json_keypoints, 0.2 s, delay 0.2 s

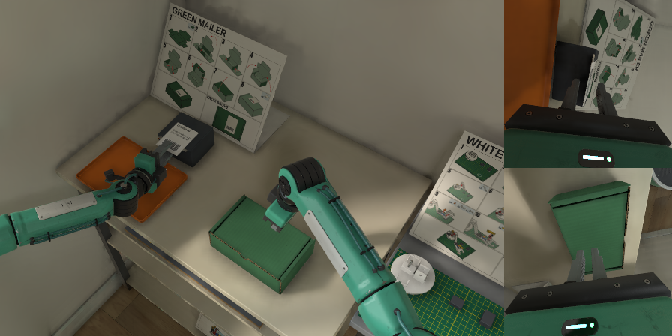R 709 13 945, 4 22 -97, -98 21 0, 12. L 825 400 878, 98 5 -18, 18 0 98, 30. Base. Camera 150 -196 1896, 56 28 -78, 44 -90 0
{"right": {"points": [703.5, -13.4, 1061.6, 724.7, 9.5, 944.6, 693.0, 16.2, 944.7]}, "left": {"points": [707.4, 394.4, 899.6, 829.8, 400.3, 902.1, 820.6, 400.3, 853.1]}, "base": [0.0, 0.0, 0.000]}

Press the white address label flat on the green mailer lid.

{"right": {"points": [703.2, -12.8, 1062.1, 724.4, 9.9, 945.1, 692.7, 16.6, 945.1]}, "left": {"points": [706.9, 394.4, 899.6, 826.6, 400.5, 888.2, 823.0, 400.5, 868.5]}, "base": [0.1, -0.2, 0.000]}
